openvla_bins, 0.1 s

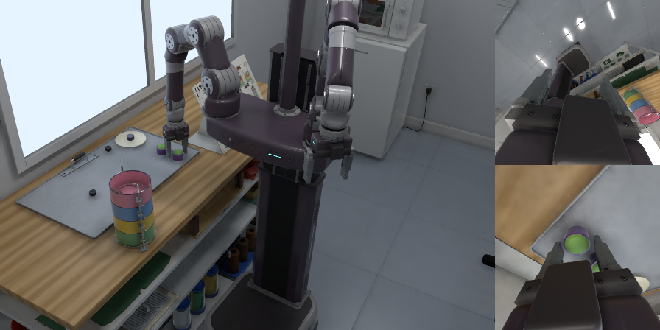R -285 -54 2090, -4 82 56, -87 25 -43, 60. L 208 27 1374, -4 83 56, -97 10 -22, 94. Base. Camera 1174, 4 -83 -56

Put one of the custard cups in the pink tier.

128 128 128 128 128 128 106 128 128 128 128 128 128 255 128 128 128
